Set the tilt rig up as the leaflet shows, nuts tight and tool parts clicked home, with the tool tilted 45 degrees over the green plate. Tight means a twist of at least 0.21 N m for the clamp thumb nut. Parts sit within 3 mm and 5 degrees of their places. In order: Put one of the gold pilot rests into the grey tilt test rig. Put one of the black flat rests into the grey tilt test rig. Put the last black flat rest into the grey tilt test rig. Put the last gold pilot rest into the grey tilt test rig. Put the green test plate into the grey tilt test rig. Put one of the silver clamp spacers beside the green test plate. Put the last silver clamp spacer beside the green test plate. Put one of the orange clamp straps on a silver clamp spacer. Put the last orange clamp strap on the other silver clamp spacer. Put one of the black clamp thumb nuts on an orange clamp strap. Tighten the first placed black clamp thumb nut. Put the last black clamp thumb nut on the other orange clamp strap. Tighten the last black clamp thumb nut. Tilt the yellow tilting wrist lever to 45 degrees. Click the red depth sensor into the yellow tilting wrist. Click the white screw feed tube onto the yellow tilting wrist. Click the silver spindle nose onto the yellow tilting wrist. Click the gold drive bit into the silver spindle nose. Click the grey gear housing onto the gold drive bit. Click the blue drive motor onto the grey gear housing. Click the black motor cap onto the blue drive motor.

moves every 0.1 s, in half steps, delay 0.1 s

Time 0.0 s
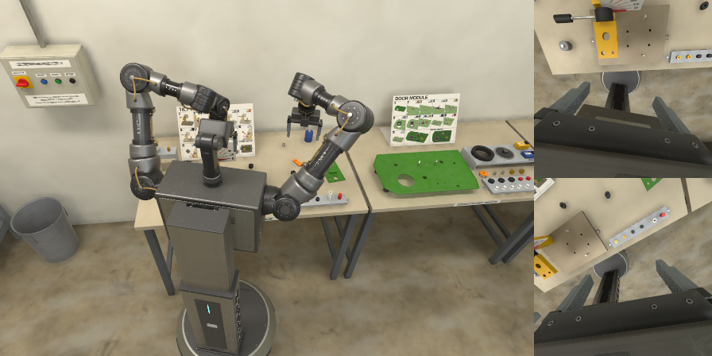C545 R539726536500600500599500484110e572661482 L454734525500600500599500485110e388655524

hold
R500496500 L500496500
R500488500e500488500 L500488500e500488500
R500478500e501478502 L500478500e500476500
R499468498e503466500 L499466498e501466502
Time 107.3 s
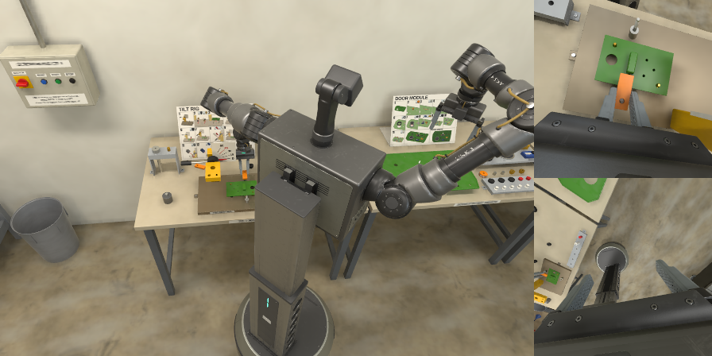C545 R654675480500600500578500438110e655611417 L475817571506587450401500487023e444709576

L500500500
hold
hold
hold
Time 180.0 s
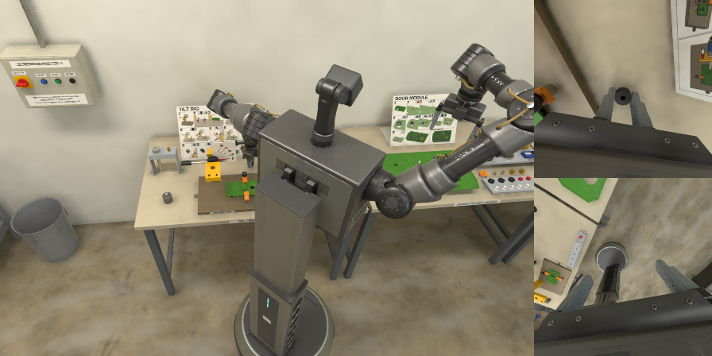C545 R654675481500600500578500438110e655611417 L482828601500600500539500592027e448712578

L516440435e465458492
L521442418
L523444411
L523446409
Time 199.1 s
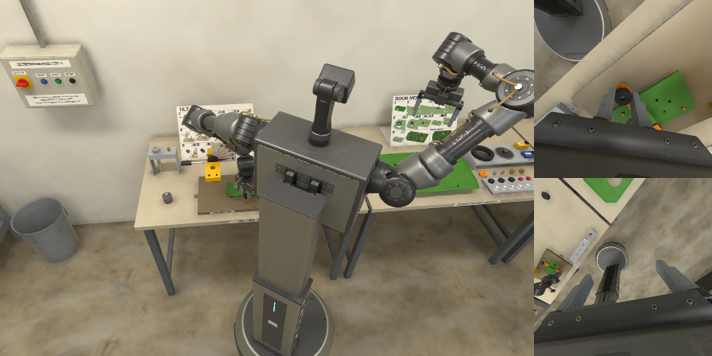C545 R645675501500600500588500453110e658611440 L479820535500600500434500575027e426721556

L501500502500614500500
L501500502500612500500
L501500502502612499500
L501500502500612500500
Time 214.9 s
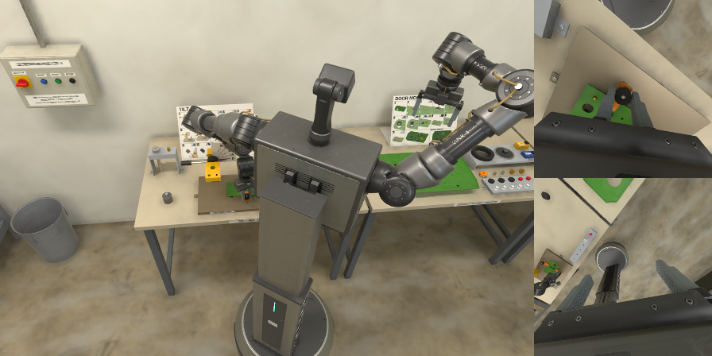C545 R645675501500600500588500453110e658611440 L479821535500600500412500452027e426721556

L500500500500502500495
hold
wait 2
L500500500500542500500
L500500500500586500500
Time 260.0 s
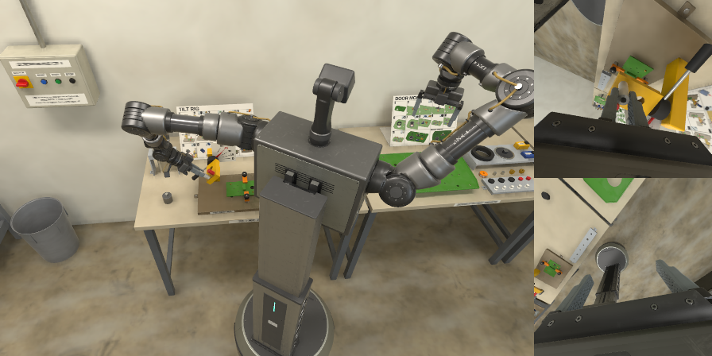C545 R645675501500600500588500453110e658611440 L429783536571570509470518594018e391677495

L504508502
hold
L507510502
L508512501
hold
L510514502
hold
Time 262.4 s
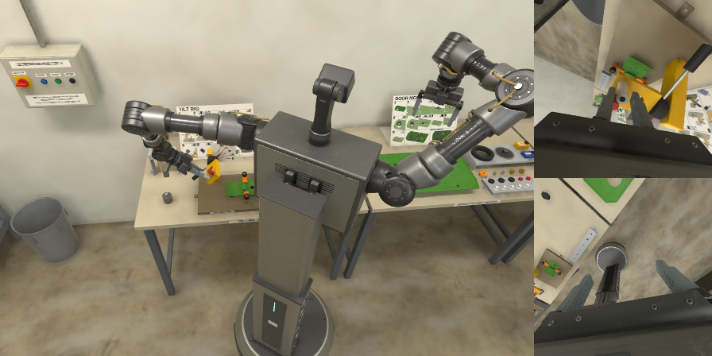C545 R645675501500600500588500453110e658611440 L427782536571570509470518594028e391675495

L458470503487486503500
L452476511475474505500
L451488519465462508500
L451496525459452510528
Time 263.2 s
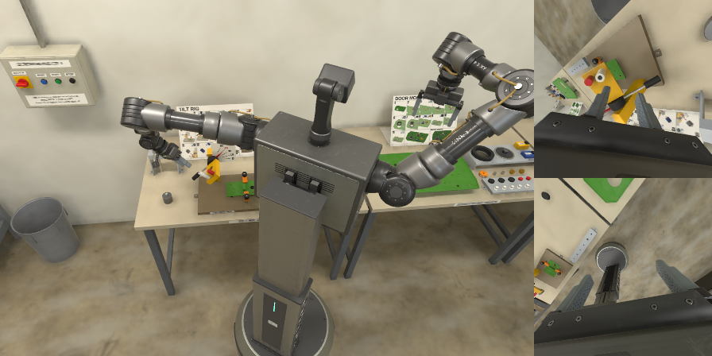C545 R645675501500600500588500453110e658611440 L408776544558581510426547548056e391672494

L460498527465444508500
L462498529465446508500
L462498529467444507500
L463498530469442507500
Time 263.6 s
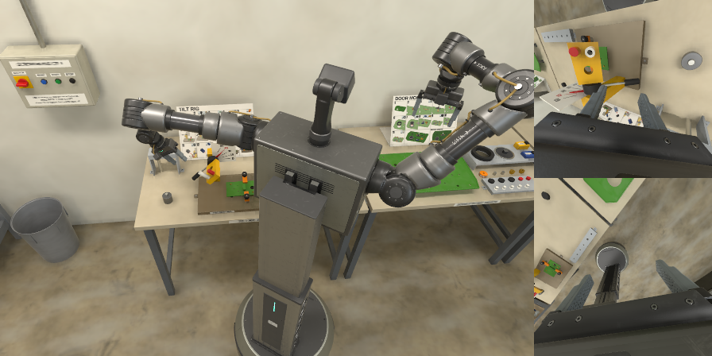C545 R645675501500600500588500453110e658611439 L400776550549586511413550502056e391674497

L463496530472440507500
L464496529474442506500e498518507
L464496529474440506500e498518510
L467496529475440505500
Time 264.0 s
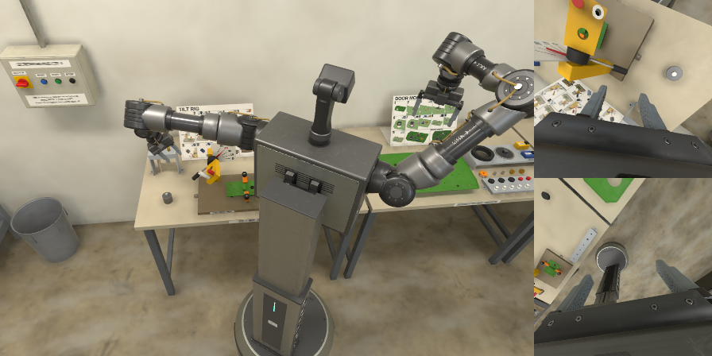C545 R645675501500600500588500453110e658611440 L392775556540591513420542456056e391677499

L467496529478440505500
L467498529478438505500
L467496529480436504500
L470496530481438502500
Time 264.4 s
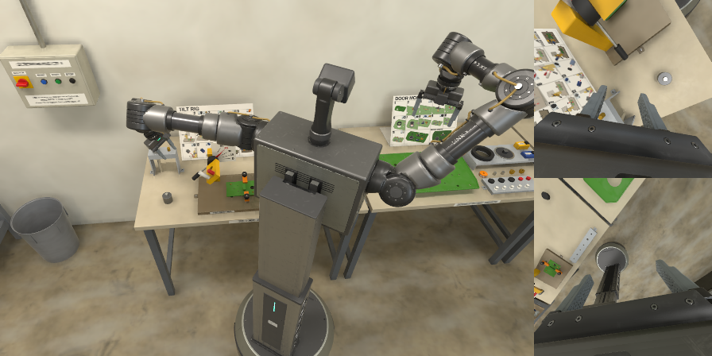C545 R645675501500600500588500453110e658611440 L385774562532594514448530420056e391679503

L470496530484436503500
L470498530484436503500
L472496528486436501500
L473496530487436500500e501520520
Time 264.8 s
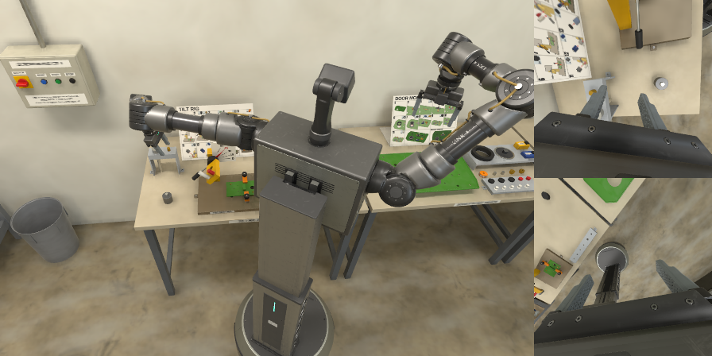C545 R645675501500600500588500453110e658611440 L379774568523596516489519402056e392681507

L473498530488434502500
L475500526490436500500
L475498526493436501500
L475498526493434501500
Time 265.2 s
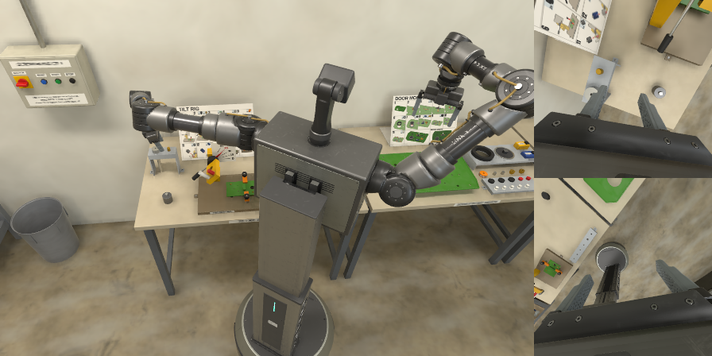C545 R645675501500600500588500453110e658611440 L374773574515597518535512407056e392685511

L476500527494434499500
L479502528496436498500
L478502526497434497500
L478502526497434497500
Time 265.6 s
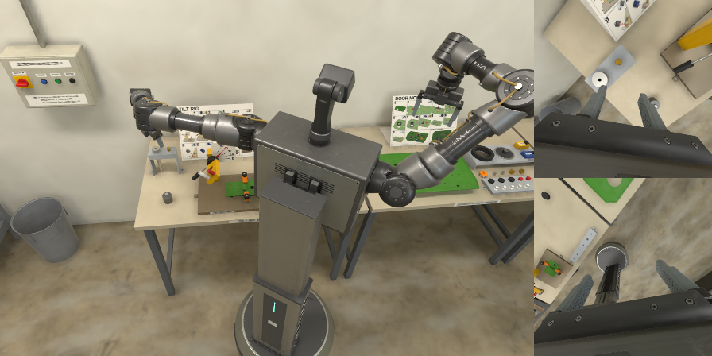C545 R645675501500600500588500453110e658611440 L369773580507598520575508434056e393687515

L478504523500434497500e502518519
L478506523500434497500e508520516
L481508524502434496500
L481512524502434496500
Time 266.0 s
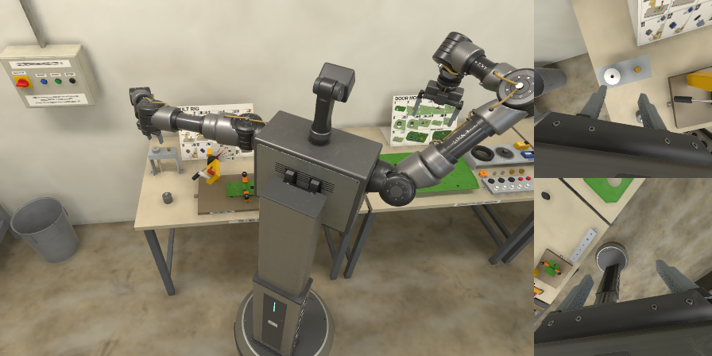C545 R645675501500600500588500453110e658611440 L364775585500598522597506476056e395691520

L481514521505436496500
L482520522506436495500
L484528518506440495500
L486536514506450495500
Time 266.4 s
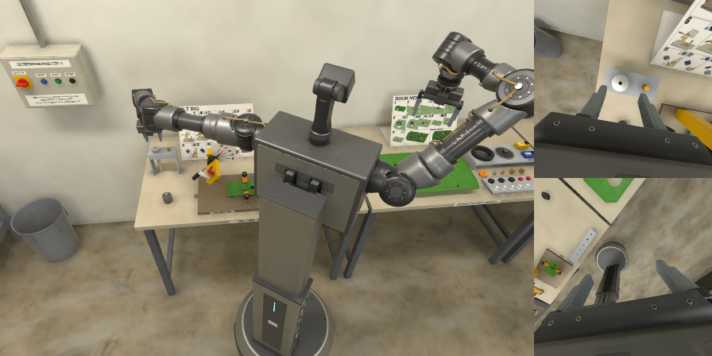C545 R645675501500600500588500453110e658611440 L360779589493597523598502521056e396693524

L490544510505466496500
L494542505502482499500
L498530501
L500516500
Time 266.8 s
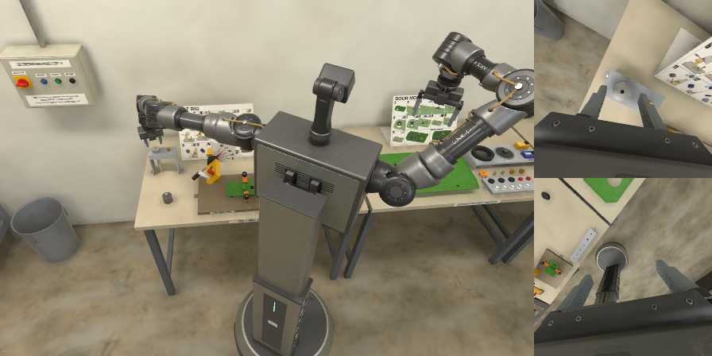C545 R645675502500600500588500453110e658611439 L359787591491597523593500537056e398695528

L500508500
hold
hold
hold
L500500497500498500500
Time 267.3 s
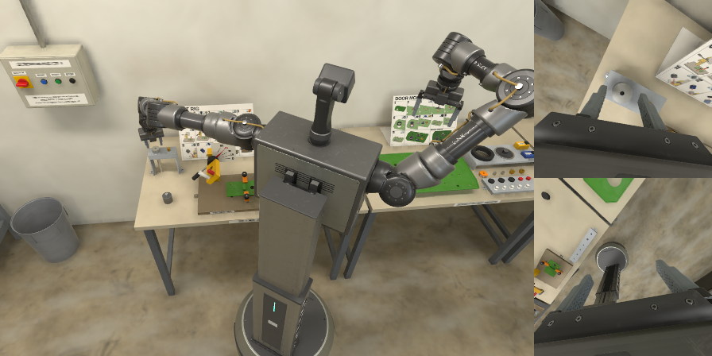C545 R645675501500600500588500453110e658611440 L359788591491597524593500537056e398695528

hold
hold
L501500502
hold
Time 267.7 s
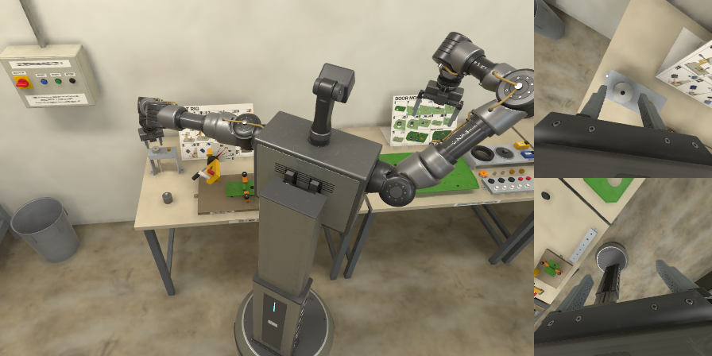C545 R645675501500600500588500453110e658611440 L359788591490597524593500538056e398695528

hold
hold
L499506498
L499512498
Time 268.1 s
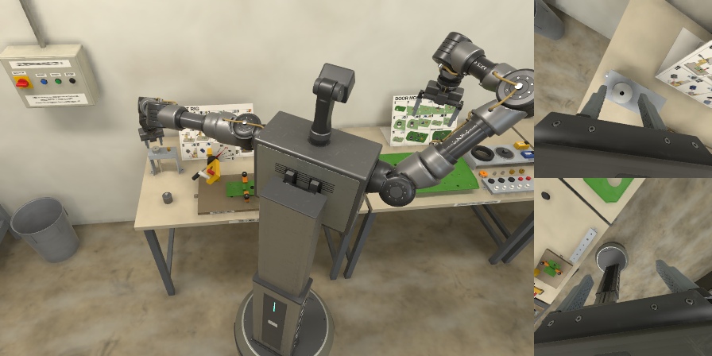C545 R645675501500600500588500453110e658611440 L359789591490597524593500538056e398695528

L498520501501500502500
L500526503
L503528500500502500500
L504524499
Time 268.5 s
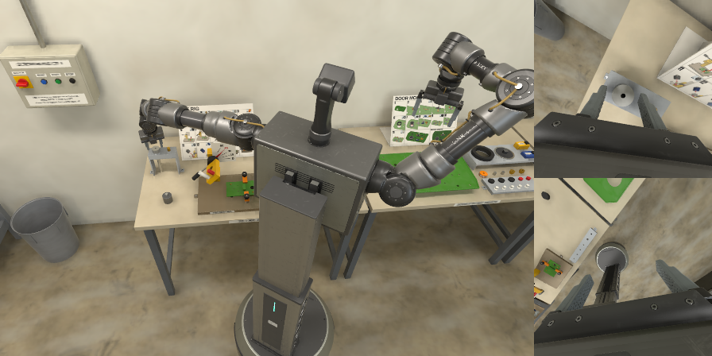C545 R645675501500600500588500453110e658611440 L359793591490597524593500538056e400692533

L503514500
L500508500
hold
hold
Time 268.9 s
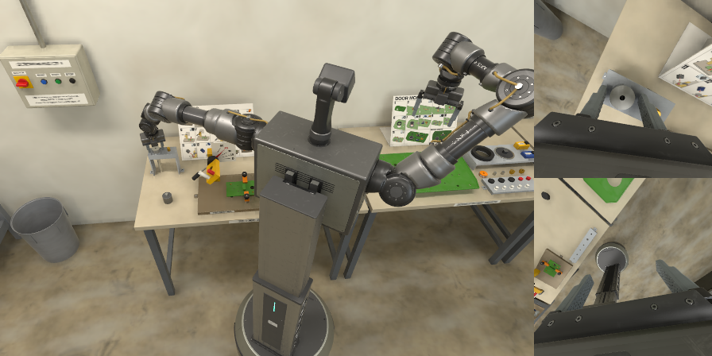C545 R645675501500600500588500453110e658611440 L359796591490597524593500537056e401691535

hold
L502500499500500500474
hold
hold
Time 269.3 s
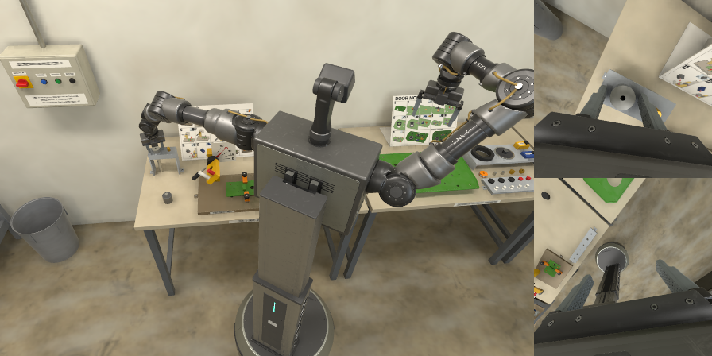C545 R645675501500600500588500453110e658611440 L359796591490597524593500537041e401691535

hold
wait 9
L499498498
hold
hold
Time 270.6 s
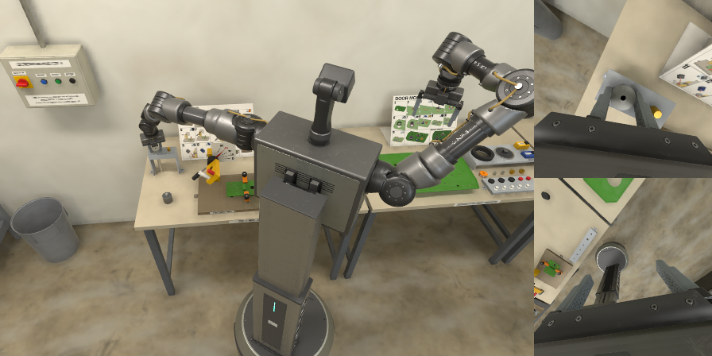C545 R645675501500600500588500453110e658611440 L359796591490597524593500537038e401691535

hold
L500484500
L500464500e488486479
L500442500e486478467
L500426497
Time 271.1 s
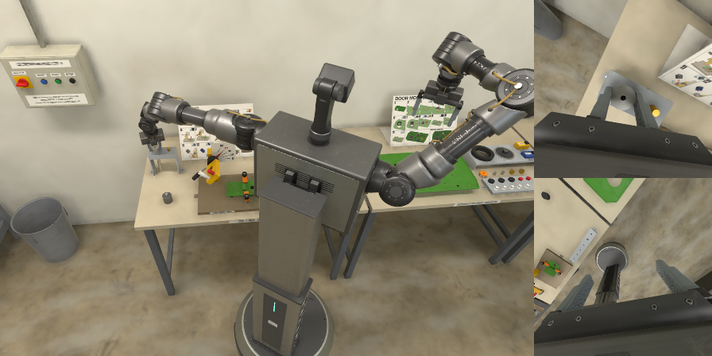C545 R645675502500600500588500453110e658611440 L359792591490597524593500537038e399689531

L502408499
L502396499
L503392500
L503394497502502499500
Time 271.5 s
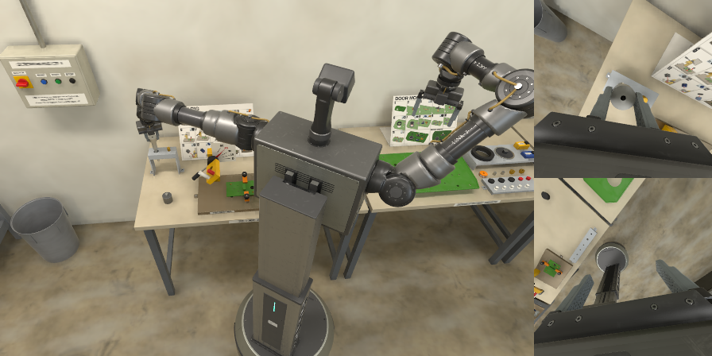C545 R645675501500600500588500453110e658611440 L359772591490597524593500537038e396684523

L517406483501514492500
L532422463503528485500
L551450445505540478500e485470437
L561472432507548471500e485474432
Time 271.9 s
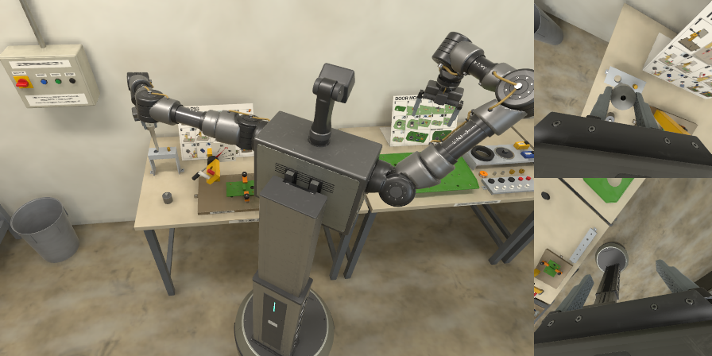C545 R645675502500600500588500453110e658611440 L362755587498597525596495528038e394679517

L565488431510552468500
L563494435513554469500
L561498439517554470500
L560500441520552471500
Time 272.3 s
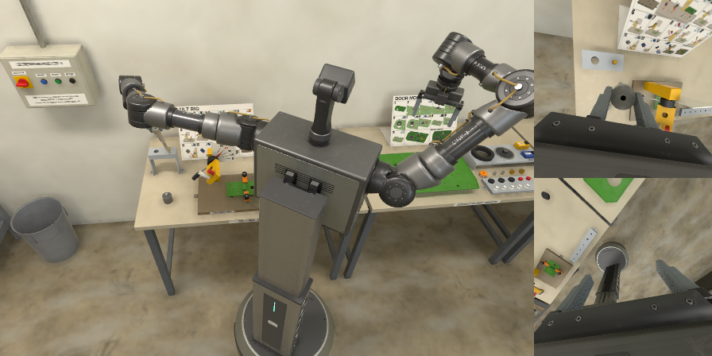C545 R645675501500600500588500453110e658611440 L376751572530591528595473486038e391675502

L561500439524550470500
L561500439527548467500
L562502436530546467500
L565506437533544471500
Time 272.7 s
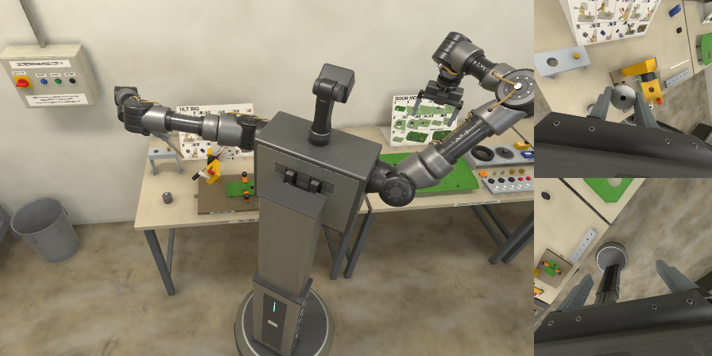C545 R645675501500600500588500453110e658611440 L387751562555579528579461454038e391676496

L566510438533540471500
L567514443531534472500
L561520458526526478500
L551524474517518486500
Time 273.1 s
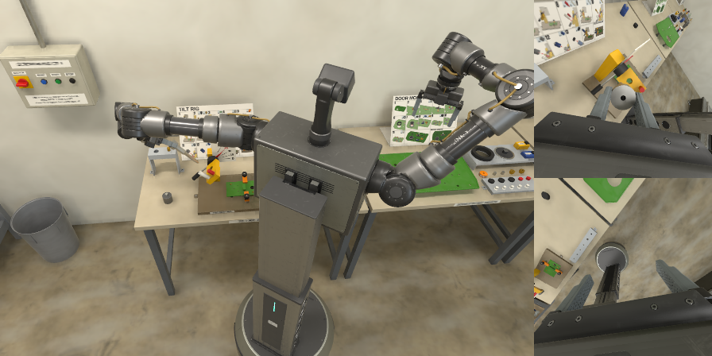C545 R645675501500600500588500453110e658611440 L402754548578557525552462423038e390680489

L534522488509510492500
L520514496
L510508500
hold
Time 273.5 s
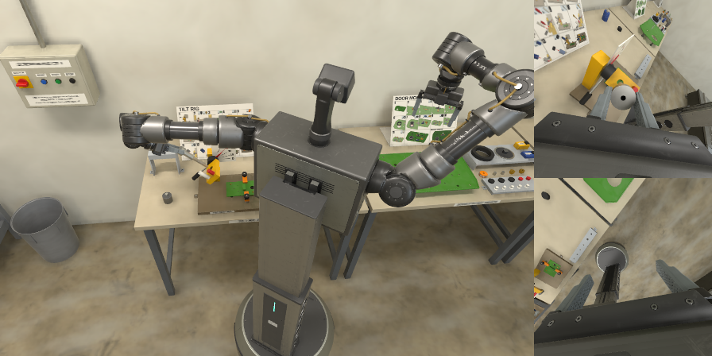C545 R645675501500600500588500453110e658611440 L408758546582552523545465418038e390683487

hold
hold
hold
L508506501
L518516503
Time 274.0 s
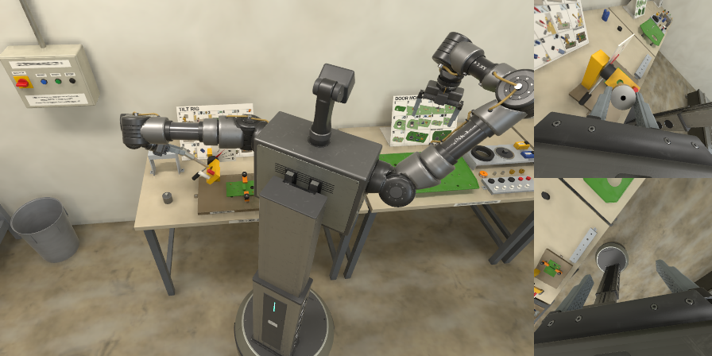C545 R645675501500600500588500453110e658611440 L409758546582552523545465418038e390683487

L532530505
L541540505499500498500
L545544504
L545544504
